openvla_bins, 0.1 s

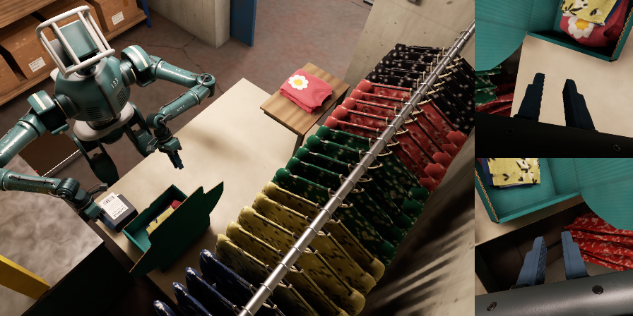R -472 248 1295, 49 69 54, 60 18 -78, 20. L -244 31 1443, 34 83 44, -65 -13 74, 25. Base. Camera 1501, 3 -54 -84

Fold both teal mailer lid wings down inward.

128 131 124 137 138 132 104 133 126 129 122 117 124 103 128 128 128
